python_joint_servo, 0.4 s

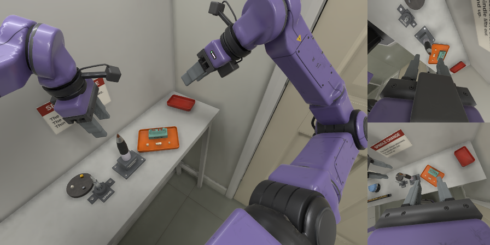R joints -40 84 -91 126 70 110 -5, 403 -348 302, 63 24 -74, 16 -97 -18, 41. L joints 132 0 70 71 109 91 -90, 486 -108 224, 9 -20 -98, 81 -56 19, 46. Torso joints 612. Base. Camera 111 -55 532, 54 -48 -69, -67 -75 0
right.servo_j([-0.696, 1.464, -1.596, 2.196, 1.228, 1.915, -0.086])
right.gripper.move(0.041)
left.servo_j([2.298, 0.007, 1.220, 1.235, 1.908, 1.590, -1.579])
left.gripper.move(0.046)
torso.move(0.612)
base.move(0.000, 0.000, 0.000)

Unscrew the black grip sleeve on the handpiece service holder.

right.servo_j([-0.710, 1.361, -1.689, 2.323, 1.383, 1.661, -0.309])
left.servo_j([2.220, -0.269, 1.123, 0.906, 1.854, 1.847, -1.956])
